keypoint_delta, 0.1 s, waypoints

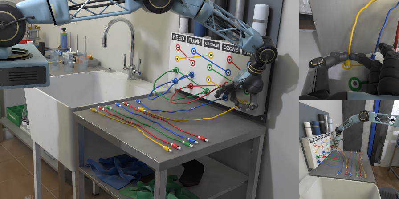R 392 498 1543, -18 92 34, -61 -38 70, 0, tips 0 -13 159, 30 94 176, 0 9 161, -30 95 176. Base. Camera 1436, 1 30 95, 100 -5 0

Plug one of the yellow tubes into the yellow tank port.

R502497500515497514513497513t500522484i500500500m500467473r500500500 B500500500
